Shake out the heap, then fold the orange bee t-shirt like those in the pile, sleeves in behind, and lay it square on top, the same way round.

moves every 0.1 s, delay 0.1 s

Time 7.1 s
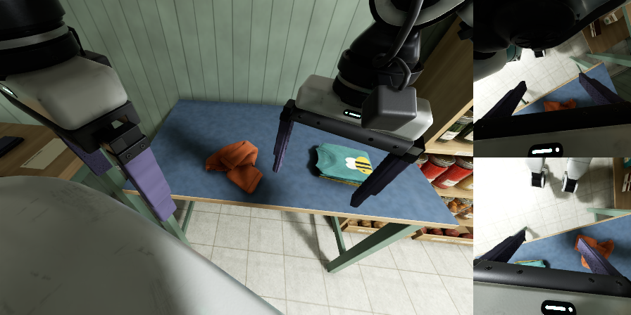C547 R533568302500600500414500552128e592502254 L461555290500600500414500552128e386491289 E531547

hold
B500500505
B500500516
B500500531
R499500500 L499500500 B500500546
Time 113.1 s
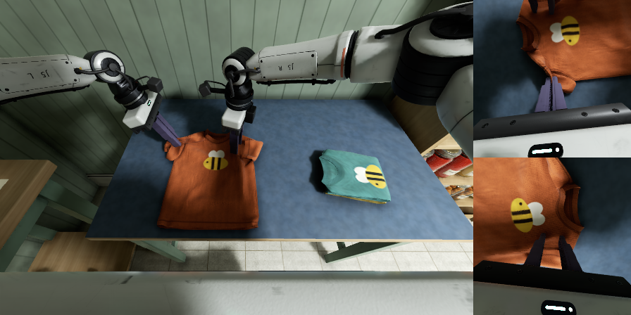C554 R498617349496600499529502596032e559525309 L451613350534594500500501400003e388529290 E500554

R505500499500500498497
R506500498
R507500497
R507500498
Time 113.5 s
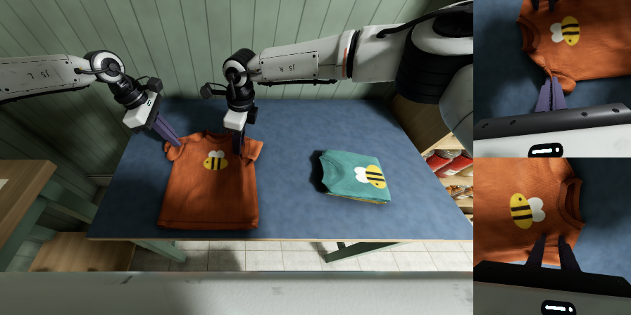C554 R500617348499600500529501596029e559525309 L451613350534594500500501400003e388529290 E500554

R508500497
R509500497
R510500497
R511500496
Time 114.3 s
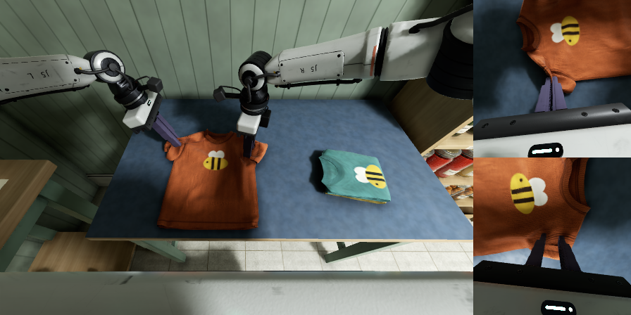C554 R509617345499600500529500596029e568522308 L451613350534594500500501400003e388529290 E500554

R512500495
R513500496
R513500496e510494497
R512500496
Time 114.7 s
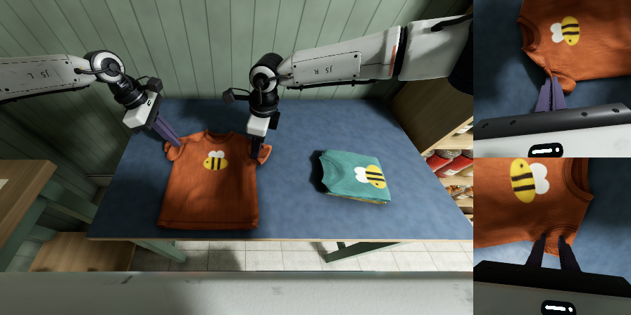C554 R515617343499600500530501596029e573521307 L451613350534594500500501400003e388529290 E500554

R512500495
R512500496
R512500496
R512500496
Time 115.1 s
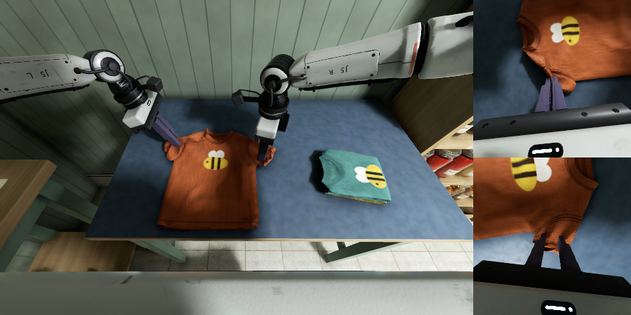C554 R520617341499600500530501596029e578519305 L451613350534594500499501400003e388529290 E500554

R512500496
R512501497
R511501497
R510500497
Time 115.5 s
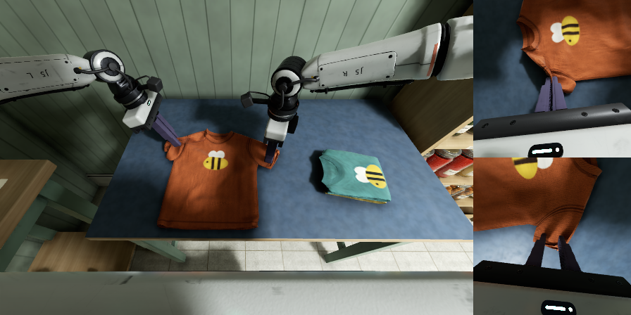C554 R525617340499600500530501596029e583518304 L451613350534594500500501400003e388529290 E500554

R509499497
R509500498
R508500498
R507500498
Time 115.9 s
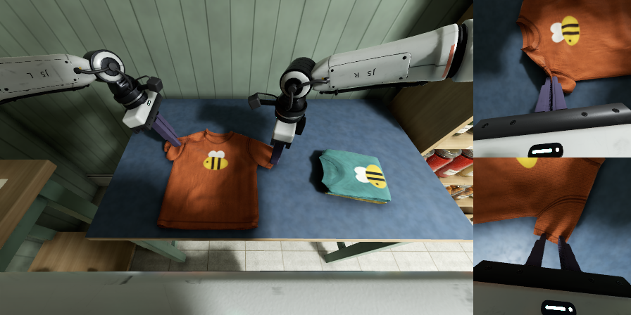C554 R529617338499600500529501596029e587518302 L451613350534594500500501400003e388529290 E500554

R506500499
R505500500500500499503
R504498500
R504495500500500500508
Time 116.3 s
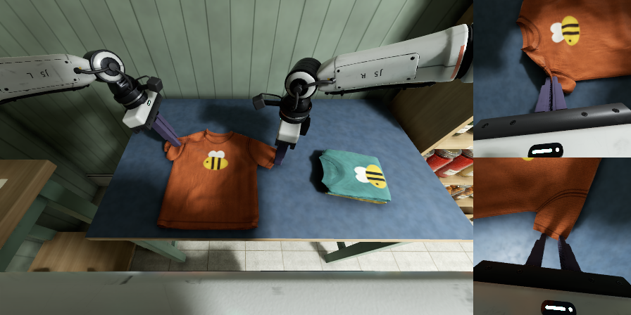C554 R532617338500600500529500596029e589517301 L451613350534594500500501400003e388529289 E500554

R504492501500501500500
R503489501500502500514
R503486501500502500500
R503485502500502500506
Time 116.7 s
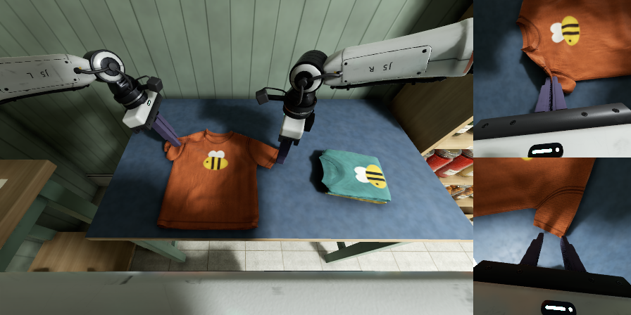C554 R533613338500600500531500595043e590516300 L451613350534594500500501400003e388529289 E500554

R503487502
R503488501500502500500
R502491501
R501494501
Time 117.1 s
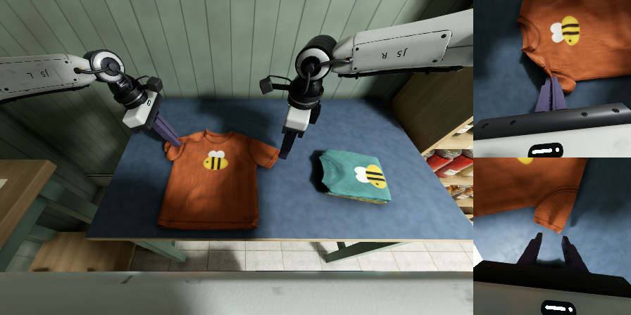C554 R535607339500600500534500594048e592513299 L451613350534594500500501400003e388529289 E500554

hold
R500499500500500500503
hold
hold
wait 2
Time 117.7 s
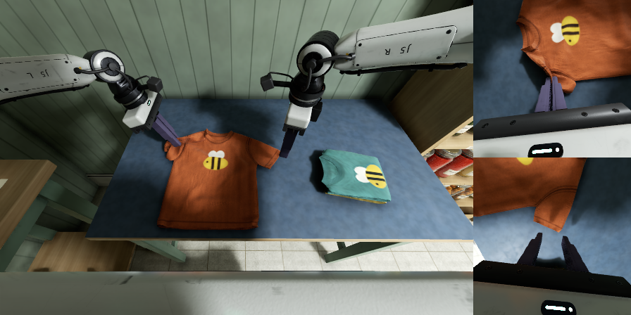C554 R535606339500600500534500594048e593512298 L451613350534594500500501400003e388529290 E500554

hold
hold
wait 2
R497501502
R494501504500499500500
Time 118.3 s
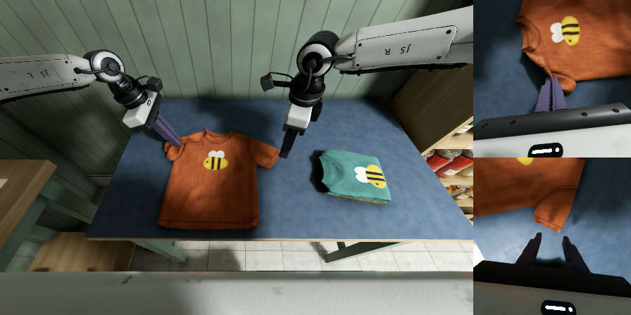C554 R535606339500600500534500594051e592512299 L451613350534594500500501400003e388529290 E500554

R491502506500498500500
R488503508500498500500
R486503509500497500500
R485504510500497500500e482502508
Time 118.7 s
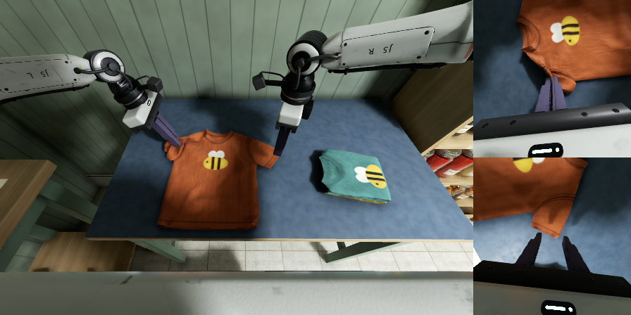C554 R530607342500600500531500595051e588514301 L451613350534594500500501400003e388529290 E500554

R485505511500497500500
R486505510500498500500
R489504507500498500500 L500500500
R492505505
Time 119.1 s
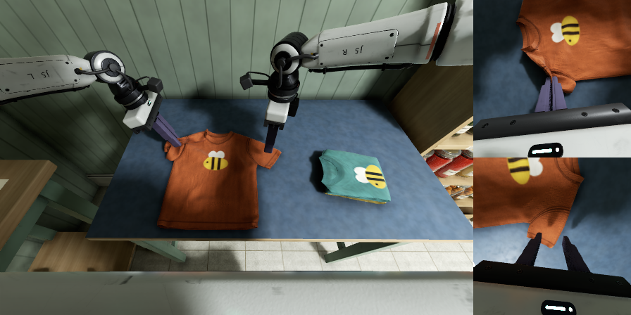C554 R524609347500600499528501596051e581516304 L451613350534594500500501400003e388529290 E500554

R495506504
R497507503
R498508502
R498510501
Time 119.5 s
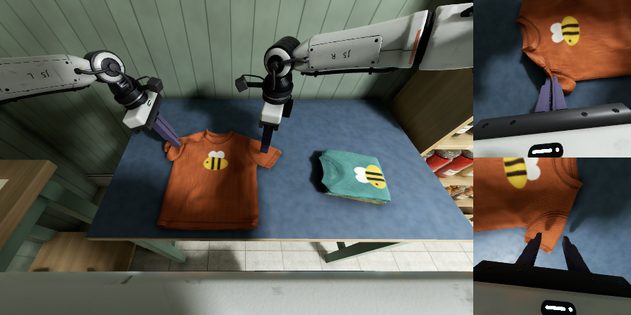C554 R522612348500600499527501596051e578518305 L451613350534594500499501400003e388529290 E500554

R499510500
R499509501
R499506501
R500504500
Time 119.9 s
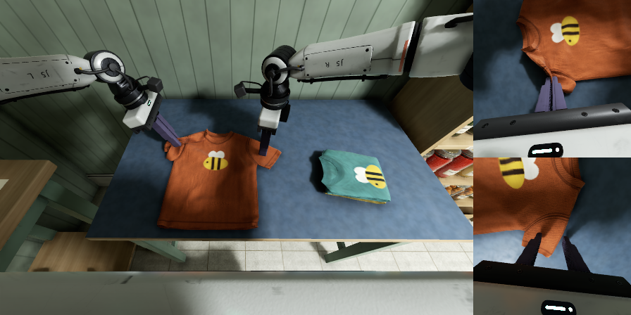C554 R521616348500600499527501596051e576521306 L451613350534594500500501400003e388529290 E500554

R500502500
hold
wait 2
R500501500
R500502500
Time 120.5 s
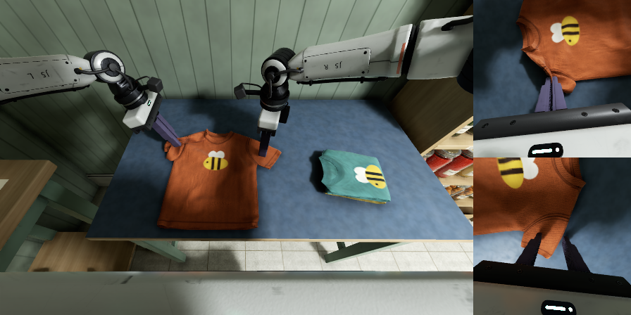C554 R521617348500600500527500596051e576521306 L451613350534594500500501400003e388529290 E500554

hold
R500501500
R500501500
R500501500500500500493
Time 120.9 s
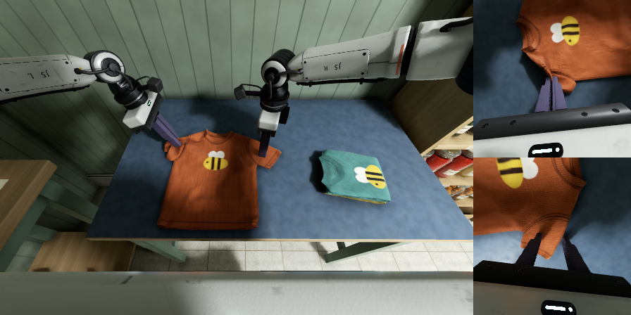C554 R521618348500600500527500596051e576522306 L451613350534594500500501400003e388529290 E500554

hold
hold
hold
R500501500500500500490
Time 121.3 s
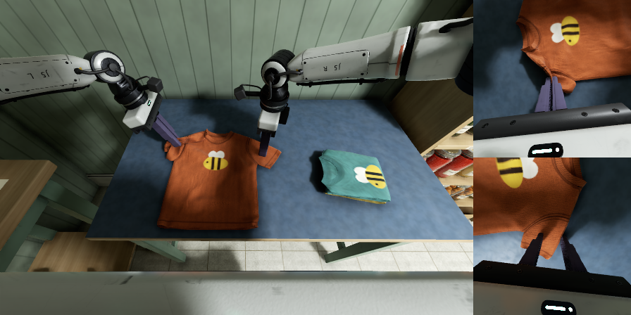C554 R521618348500600500527500596044e576522306 L451613350534594500500501400003e388529290 E500554

R500502500500500500490
R500502500500500500504
hold
R500502500500500500497
hold
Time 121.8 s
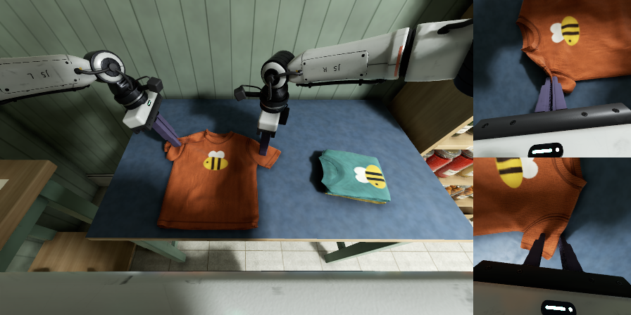C554 R521618349500600500527500596034e576522306 L451613350534594500500501400003e388529290 E500554

R500502500500500500496
hold
hold
hold
R500502500500500500493
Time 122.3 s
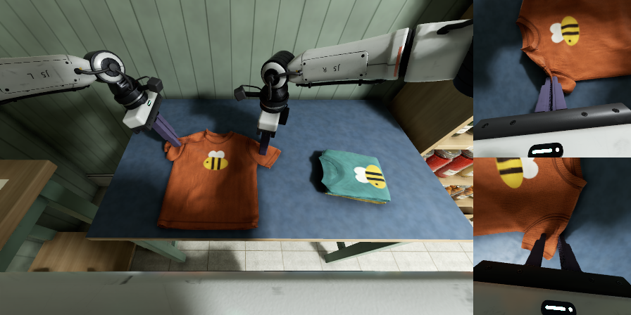C554 R521618349500600499527501596030e576522307 L451613350534594500500501400003e388529290 E500554

hold
R500503500500500500494
hold
R501502500501500499493
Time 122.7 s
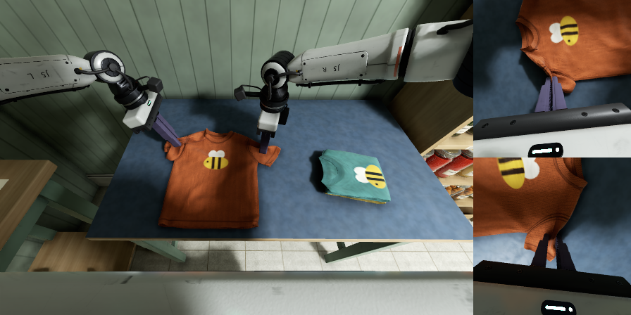C554 R521618349500600499527501596017e576522307 L451613350534594500500501400003e388529290 E500554

hold
R501503500500500500497
hold
R501502500500500500495
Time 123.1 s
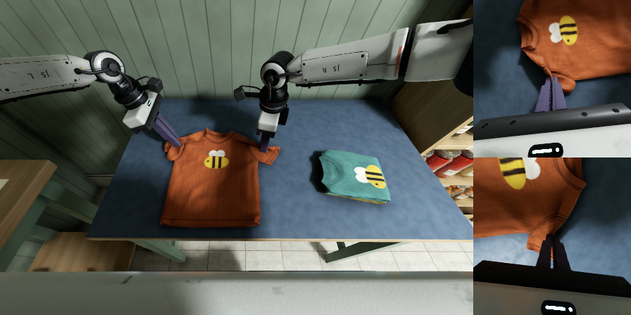C554 R521618349500600500527500596006e576522307 L451613350534594500500501400003e388529290 E500554

hold
hold
R501503500
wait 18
R500501500500498501500 L500499500
R500498500500496503500 L500497500500500501500
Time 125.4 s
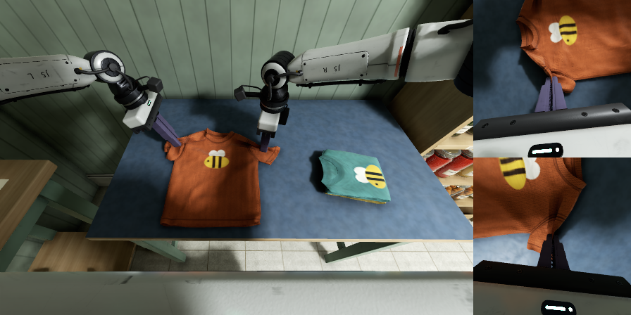C554 R521618349500600500527500596003e576522307 L451613350534594500500501400003e388529290 E500554

R500493500500494505500 L501494500500500502500
R501488500501493507500 L501491499500500503500
R500483500501491509500 L501489498499500503500
R500480500501490509500 L502487498499500503500
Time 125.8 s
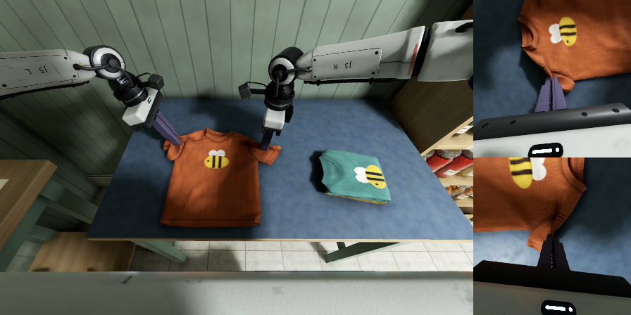C554 R521616348493600500518501598003e581522305 L451611349531595501500501400003e388527290 E500554

R500478500501491509500 L502485499500500503500
R500477499501492509500 L502483498500500502500
R501476499502493507500 L502481498500500502500
R501475500501495505500 L501479499
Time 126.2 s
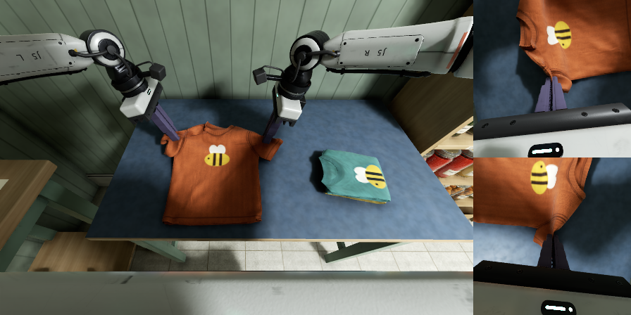C554 R521606348479598500505501600003e591521301 L452604349527596500500500400003e389523290 E500554

R501471500501498503500 L501474500500500500500e500486497
R502467500502500501500 L502469500501500499500
R502467499502500501500 L502466499502500499500
R501467500502499501500 L502467500502500499500
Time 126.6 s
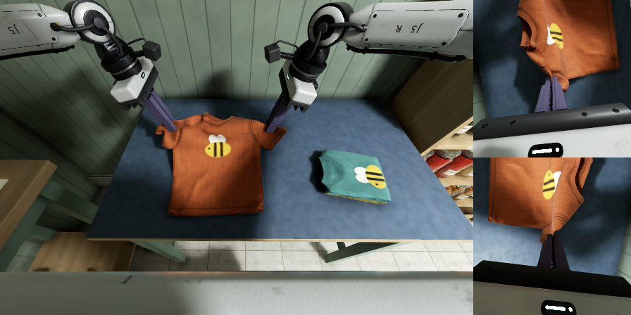C554 R522593348474596502501498600003e595516298 L453593348527596501500501400003e389518289 E500554

R501468500502499501500 L501468500502500499500
R501469500502500501500e502483493 L501469500502500499500
R502471500502500501500e502485493 L502470500502500499500
R502471500502500500500 L502471500502500499500
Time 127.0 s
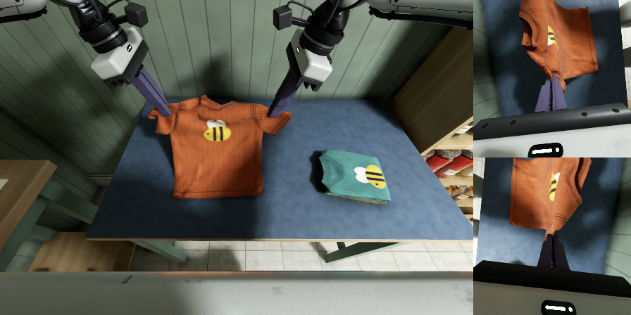C554 R522579348472596505500495600003e597510295 L453578348528596504500505400003e388513286 E500554

R502473500502500500500 L502472500502500499500
R501474500502500501500 L501474500502500499500e500487495
R501475500502500501500 L501476500502500499500
R501476500502500501500 L501476501503500500500
